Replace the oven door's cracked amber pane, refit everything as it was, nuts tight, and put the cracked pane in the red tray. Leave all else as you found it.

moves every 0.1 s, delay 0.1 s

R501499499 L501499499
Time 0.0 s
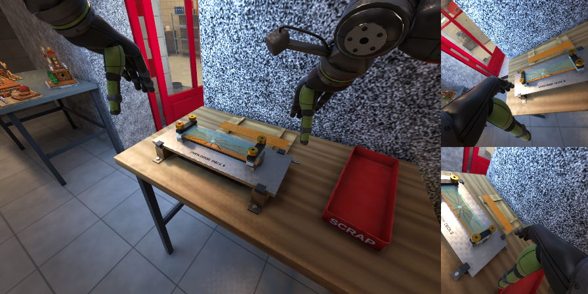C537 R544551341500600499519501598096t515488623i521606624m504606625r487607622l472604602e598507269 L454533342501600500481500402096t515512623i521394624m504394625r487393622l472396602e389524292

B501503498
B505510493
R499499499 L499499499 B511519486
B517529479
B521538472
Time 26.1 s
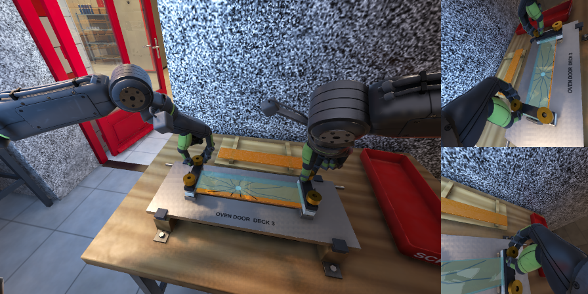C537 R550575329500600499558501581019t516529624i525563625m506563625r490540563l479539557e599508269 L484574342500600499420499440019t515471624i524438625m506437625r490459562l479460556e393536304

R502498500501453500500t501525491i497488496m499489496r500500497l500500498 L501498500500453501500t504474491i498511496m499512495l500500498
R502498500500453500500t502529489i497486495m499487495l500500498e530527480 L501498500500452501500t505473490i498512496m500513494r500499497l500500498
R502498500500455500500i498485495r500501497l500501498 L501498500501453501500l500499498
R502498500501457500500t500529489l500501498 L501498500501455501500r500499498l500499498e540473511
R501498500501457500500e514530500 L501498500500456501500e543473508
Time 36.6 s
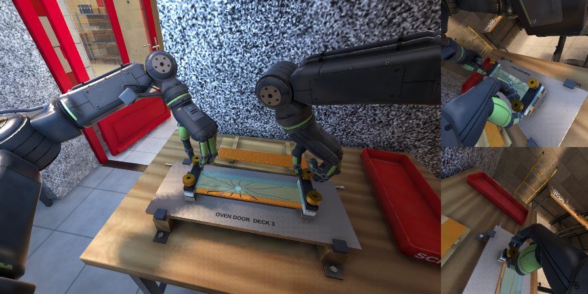C537 R551575328500600500596500474022t516528624i524564625m507565625r490540566l479539559e576507283 L484573342499600500416500554023t515474624i524435626m506436625r490460566l478461560e408546316

R500498497500447500500t501519494i498492497m499492496r500500497l500500497 L500498498501447500500t502484495i499507497m499506497r500500497l501500497
R501498499500449500500t501525492i498488496m500489496l501500497e535502479 L502498498500448500500t504478493i498510497m499509496l501499497e477484478
R502498500501451500500t501522492i498487495r500500497l501501497 L502498498500451499500t505477492i498512496m499511495r500500497l501499497
R502498499501453500500t501520494i499488496m500491497r500500497l501501497 L502498498501454499500i498510497r500500497e494480488
R502498499501455500500t501522492i499487496r500500497 L503498499501454500500t506476492i498512497m500511496l500500498
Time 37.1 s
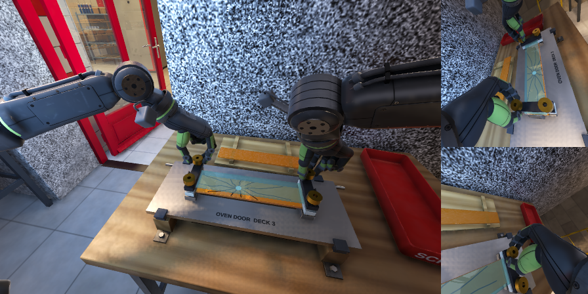C537 R551575328500600499571500570019t516529624i523564625m506563625r490540563l479540556e598508270 L484574342499600499411499455018t513470624i523436625m506437624r490460562l479460556e393538304

R502498500501455500500t502524492m499490496r500500497l500500498e538520477 L503498498500454500500r500500497l500500498
R502498500500454500500r500500497l500500498 L502498498500453500500l500500498
R502498500500453500500m500491496l500500498 L502498499500453501500
R502498500501453500500e528528481 L503498499501453501500r500499498l500499498e534473512
R502498500501455500500r500501498l500501499 L503498499501455501500
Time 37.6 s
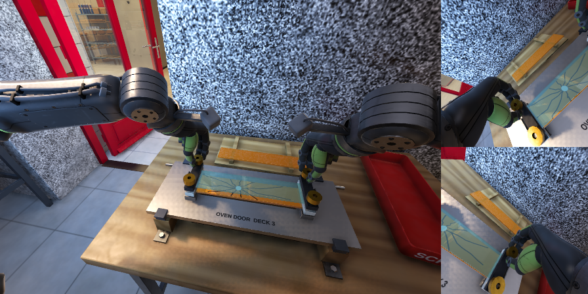C537 R550575328501600499492501600019t517529624i524563625m506562625r490540559l479540553e616522259 L483574342500600498477498403018t513471624i523437625m506438625r490460559l479460553e403526307

R502498500500457500500 L502498499500456501500t506477492m500510496r500499498e541473510
R502499500500457501500e512534505 L502499500500456501500
R501499500500456501500t499523491i497486495r499501499l500501499e508544515 L502499500500455501500t505479492m500509496r500499499l500499499e545478507
R502499500500453501500e500543524 L502499499500453501500e549470498
R501499500499449500500 L502498500500448502500e552470494
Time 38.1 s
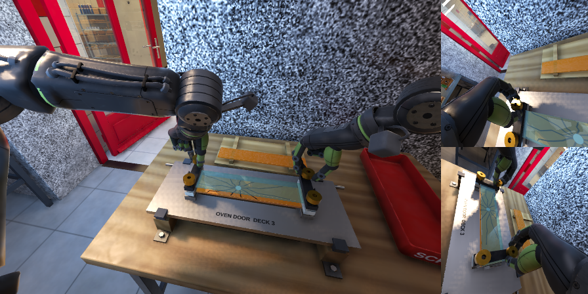C537 R550575329501600501426500567019t518530624i524564625m506563625r490541557l478541552e621536261 L484573342501600499550498414018t515470624i523436625m506438625r490459557l478459551e420516311

R501498500499446500500t499522492r500502499 L501497500500445502500t504477492m500510496r499499499e551478494
R500497500499444500500 L501496500500445501500e547483493
R500496499499452501500 L501495500501453501500e535491495
R500496499499474501500 L501495500501474501500e518498499
Re494503507 Le506500500
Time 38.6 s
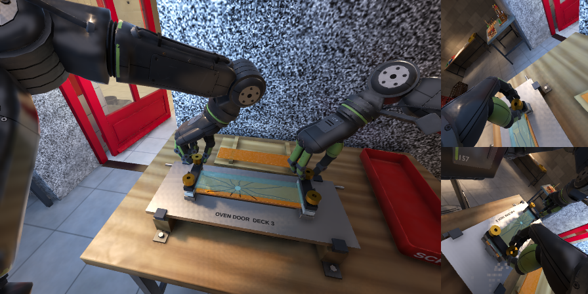C537 R551575329500600501402500478019t517531623i524565626m506564625r490543556l478542551e612545277 L484573342501600500600499492018t515470624i523436626m507438625r490457556l478458551e444505307

hold
hold
R499500499499502500500t500513496i499490497m500493497 Li499513495
R500502499499507500500t500502500i500498500m500499500
R500502499499526499500t500498500i500502500m500502500
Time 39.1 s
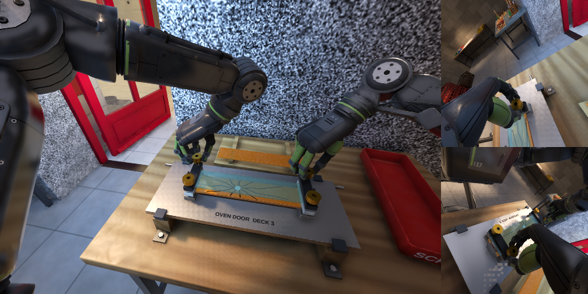C537 R551574329499600501404500473019t516531624i524565625m506564625r490543556l478542551e611546279 L484572342500600500600500499018t515470624i523436626m507438625r490457556l478458551e445505307

R500500499499545499500t500497500i499504500m500503500
R500499499499552500500e522490466
R499499498499553501500
R498498498499551501500e511482474
R498498499500547501500i500499500
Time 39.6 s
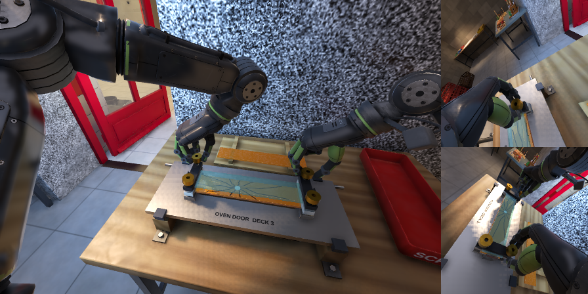C537 R551575329501600500412501547026t515528624i524570626m506568625r490543556l478542551e620542265 L483572342500600500600500499018t515470624i524436625m507438625r490457556l478458551e445505307

R499499499500545501500t500499500r500499502l500499501
R499499499500546501500r500499504l500499503
R498499500500542500500t500498500e489478507
R498498500500525500500r500497504l501498503
Rt500499501r500499505l501499505
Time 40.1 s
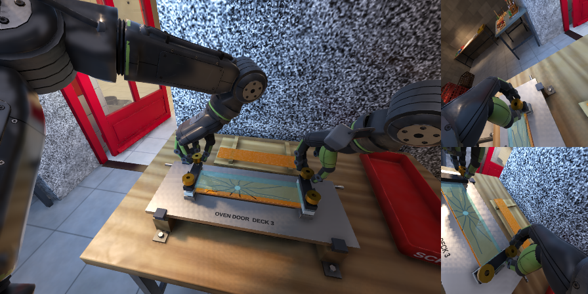C537 R551575329500600500477500597027t515527624i524569626m506568625r490542559l478541553e619532262 L484572342500600500600500499018t515470624i524436625m507438625r490457556l478458551e445505308

Rr500499505
R500499499500500500500m500501500
R499499499t500505500i500494500m500495500r500500503l500500502
R498499500500498500500t500506500m500495500
R498498500500492500500m500495500r500500501
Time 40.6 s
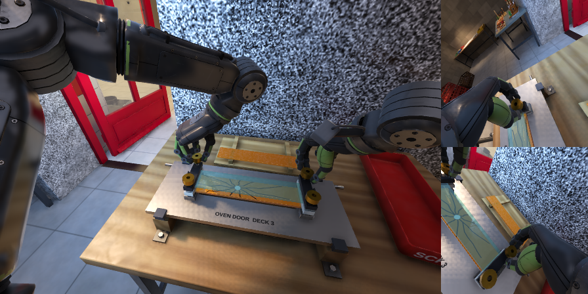C537 R551575329500600500484500599024t515527625i524566626m506566625r490540566l479539559e618531262 L484572342500600500600500498018t515470624i524436625m507438625r490457556l478458551e445505308

R498498499500477500500t501507498i500497499m500499499
R499499499500462500500t502517494i499493497m500496497r500500497l501500498
R500499500500455500500t503524491i498489496m499492496
R499499500501454500500t503524492i498488496m499491496r500500497l501500497e502529511 Lt505477492m499511495
R498499500501453500500t503522492i498487496r500500497e496536522
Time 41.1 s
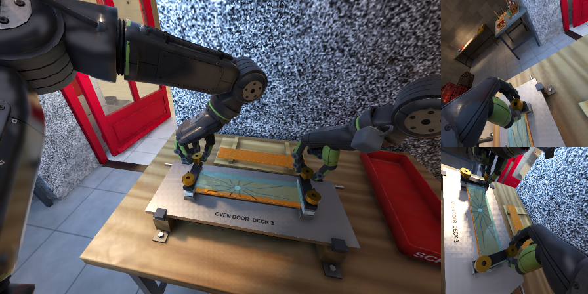C537 R550575329500600499438501579019t515531624i524565625m506564624r490540564l479539558e621537261 L483572342500600500600500499018t515470624i524436625m507438625r490457556l478458551e445505308

R499500499501449500500t503523492i498486496m500490497r500500497l500500498
R499499499501446499500r500500497l500500498
R498497499501445499500r500500497l500500498
R498496498500453500500
R499497498500475500500r500501497l500501498
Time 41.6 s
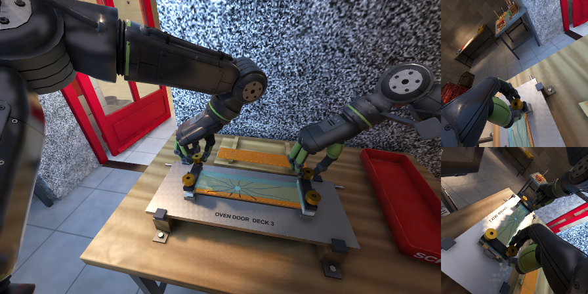C537 R550574329500600500401500485018t515531624i524565626m506563625r490540560l479540554e611550279 L484573342500600500600500498018t515470624i524436625m506438624r490457556l478458551e445505307

hold
R499499498500499499500 L500498500
Rm500491496r499501499l500501498
hold
R499496499t502522492m500492496r500501499 L500496500
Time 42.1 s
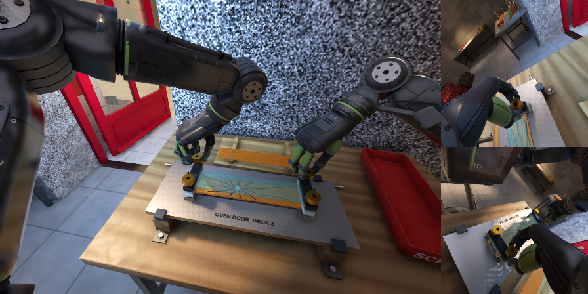C537 R550574328500600500404500471018t515531624i523565626m506563625r490541557l478541552e609550281 L483572341500600500600500498018t516470624i524436625m506438624r490457556l478458551e445505307

R500489499 L500490501
R501486498501504500500 L499486501500504499500
R503491498501512500500t503523492r500501499l500501500 L496491500500511499500t503479493m500509496
R507496498500522500500e516497481 L492497500500522500500t501484496i498510497m500506498r500499500
R512498497500534500500e523497471 L487498502500534500500t501482494i498511496m499507497
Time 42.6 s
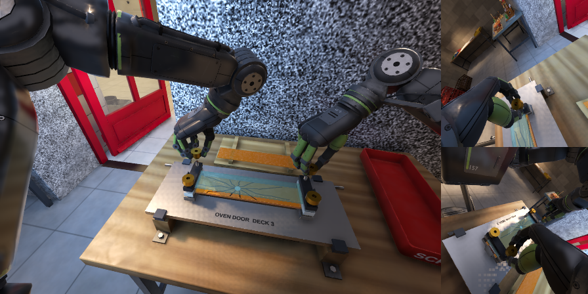C537 R551570328500600500402500479018t515531624i524565626m506563624r490542556l478541551e611549279 L483569342501600500600499491018t517470624i524436625m506439624r490457556l478458551e443504306

R515498496500543500500e526496463 L484498502500543500500t501479493i497512496m499508497
R516498496500548500500 L482498502500547499500t502476492i497513496m499509496
R517499497499549500500 L481499502500549499500e443509488
R517499497499550500500 L481499503500550500500e440515485
R516498497500550500500 L482500503500550500500t501477492i499515495e439525484
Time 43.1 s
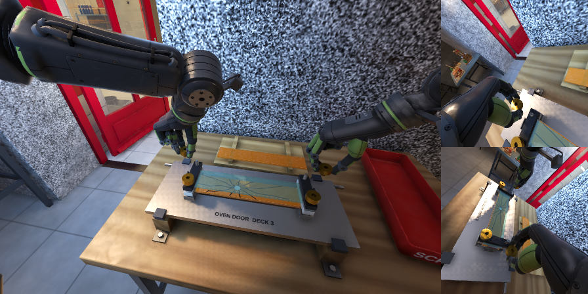C537 R560570327501600500422501563018t515531624i524565626m506563624r490543556l478542551e624545257 L474569344501600499555499417018t516470624i523435625m505439624r490457556l478458551e412507300

R516498496500550501500 L482500503500549500500e440533482
R516502497500546501500 L483502503500546500500e447537482
R513511498500539500500 L485511502500539500500e459537486
R510522498500529500500 L489522501500529500500e471532491
R506533499500516500500 L494534501500516500500e484524498
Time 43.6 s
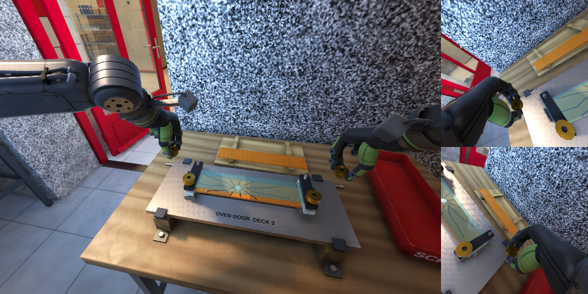C537 R569573326500600500494500600018t515531624i524565626m506563624r490543556l478542551e627543252 L465572346500600499476499403018t516470624i524436625m505439624r490457556l478458551e388525292

R503537499499507500500 L498537500500507500500e493517502
R501529499 L500528498t501479493i497513496
R500517499 L500516498t501482494i497512496m500507497
Lt501485495i498510497m501506498
L500500499
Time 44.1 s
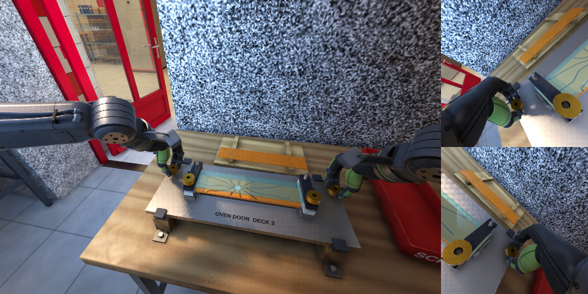C537 R570588325500600500504500600018t515531624i524565626m506563624r490543556l478542551e627547251 L464587347500600499466499406018t515470624i523436625m505439624r490457556l478458551e386530293

Lt500484495
R500500499
Rt502523492i498485495m500492497
hold
L499499499
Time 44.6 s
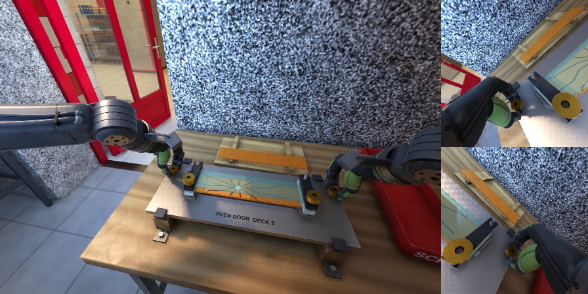C537 R570588325500600500504500600018t515531624i524565626m506563624r490543556l478542551e627547252 L464587347500600499466499406019t515471624i524436625m507438625r490457556l478458551e386530293

hold
L499499499
hold
hold
Rt502519494i498488496m500493498 Lt502486496i499508497m499506497
Rt501508498i499495499m500497499 Lt501494499i499503499m500502499
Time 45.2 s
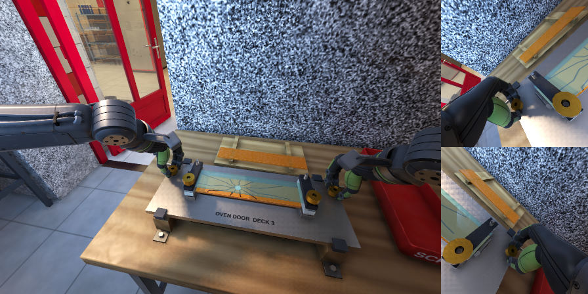C537 R570588325500600500504500600018t515531624i524565626m506563624r490543556l478542551e627547252 L464587346500600499466499406019t514471624i524436625m507438625r490457556l478458551e386530293

Rt500499500i500501500m500501500 Lt500501500i500499500m500499500
Rt500498500i500503500m500503500 L500500499t500503500i500497500m501497500
Rt500496500i500505500m500505500 Lt500504500i500495500m500495500
Rt500486500i500514500m500515500r500500503l501498502 Lt500514500i500485500m500484500r500502503l501502502
Rt500485500r500499504l500499502 Li500487500m500485500r500501503l500501502
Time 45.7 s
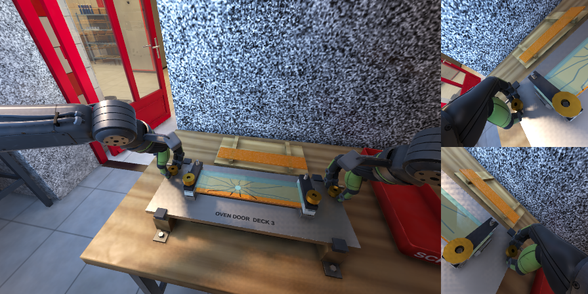C537 R570588325500600499504501600031t515525624i524571626m507570625r490543556l478542551e627547252 L464587346500600499466499406031t515477624i524429625m507431625r490457556l478458551e386530293

Rt500489500i500508500r500498507l500499504 Lt500509500i500491500m500489500r500502507l500501504
Rt500496500l500499503 Li500498500r500500504l500501503
Rr499500504l501498504 Lr500501503l501502504
Rr500500502l501498503 Lr500500502l501502503
Rr500500502l501499504 L500498499r500500502l501501504
